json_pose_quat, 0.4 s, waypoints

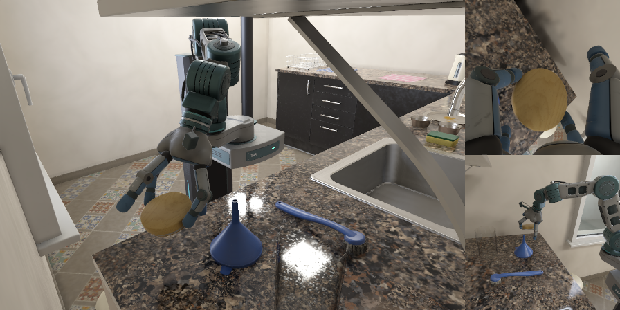R 472 -519 130, 11 -51 -85, -98 -21 -1, 95, tips 0 -56 158, 101 0 154, 0 57 157, -101 0 154. Camera 927 -721 450, -71 57 -40, 63 77 -3
{"arm": {"position": [0.472, -0.519, 0.130], "rotation": [0.167, 0.748, -0.607, 0.211], "gripper": 0.095, "thumb": [0.000, -0.056, 0.158], "index": [0.101, 0.000, 0.154], "middle": [0.000, 0.057, 0.157], "ring": [-0.101, 0.000, 0.154]}}

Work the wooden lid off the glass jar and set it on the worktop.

{"arm": {"position": [0.436, -0.539, 0.066], "rotation": [0.108, 0.731, -0.664, 0.117], "gripper": 0.080, "thumb": [0.000, -0.050, 0.157], "middle": [0.000, 0.047, 0.156]}}
